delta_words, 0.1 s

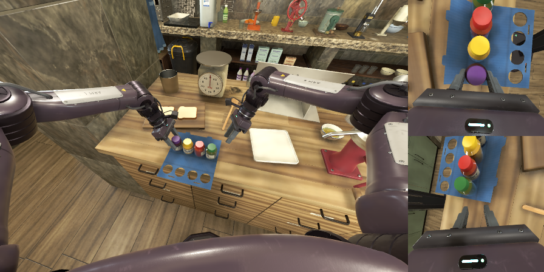R 108 505 408, -44 86 -26, -4 27 96, 36. L -132 539 410, 39 91 -10, -25 0 -97, 49. Base. Camera 586, 0 77 64, 100 0 0

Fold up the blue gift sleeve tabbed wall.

R right 4 down 8 away 1 tipnear 5 cw 6 tipleft 4 open 1 L right 2 down 9 near 1 tipaway 0 close 10 B500500500
